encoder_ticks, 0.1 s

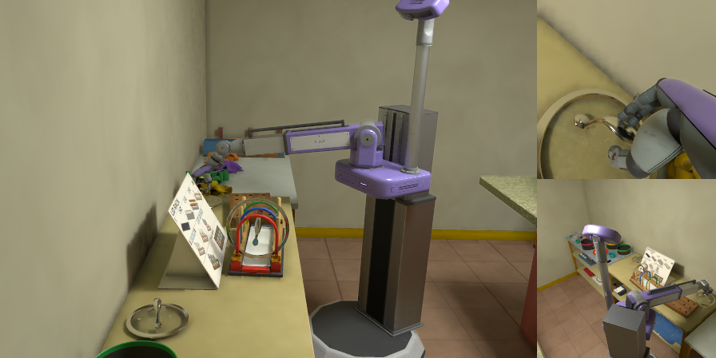R joints 42 81 166 13 -45 -21, 630 -464 903, 0 0 -100, 89 -45 0, 34, tips 15 23 122, 24 72 123, 6 72 122, -8 31 78, -18 32 70. Torso joints 707. Base. Camera 1508 1635 1659, -49 -82 -29, -86 50 2
2527,2967,166,2193,1531,1807,34,15,23,122,24,72,123,6,72,122,-8,31,78,-18,32,70,707,0,0,2048

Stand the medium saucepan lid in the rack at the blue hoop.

2527,2967,166,2194,1531,1807,17,15,34,122,24,62,123,6,63,123,-8,31,78,-18,33,70,707,0,0,2048
